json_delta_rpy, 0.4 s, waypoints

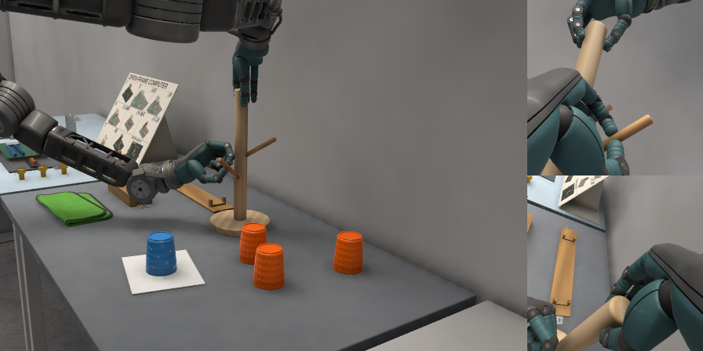R 650 -80 1096, 0 1 -100, 42 91 1, 20, tips 14 29 124, 22 67 125, 4 63 124, -12 62 121. L 602 -115 955, 37 -91 -16, -60 -11 -79, 0, tips 18 -35 106, 19 -55 107, 7 -45 64, -10 -42 57. Base. Camera 7 -1094 1262, 55 79 -27, 82 -56 2

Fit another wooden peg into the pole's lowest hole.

{"right": {"position": {"x": 0.2, "y": 0.0, "z": -0.3}, "grip": 0.06, "thumb": {"thumb_x": 2.8, "thumb_y": 23.0, "thumb_z": -8.0}, "index": {"index_x": -1.2, "index_y": -19.1, "index_z": -7.0}, "middle": {"middle_x": 1.1, "middle_y": -5.3, "middle_z": -2.1}, "ring": {"ring_x": 0.0, "ring_y": 0.6, "ring_z": 0.0}}, "left": {"position": {"x": 3.7, "y": 1.3, "z": -1.9}, "thumb": {"thumb_x": 0.4, "thumb_y": -3.6, "thumb_z": -1.5}, "index": {"index_x": 0.9, "index_y": 2.6, "index_z": -1.0}, "middle": {"middle_x": 0.0, "middle_y": -0.1, "middle_z": 0.0}, "ring": {"ring_x": 0.0, "ring_y": 0.8, "ring_z": 0.7}}, "base": {"forward": 0.1, "left": 0.3, "turn_left": 0.0}}
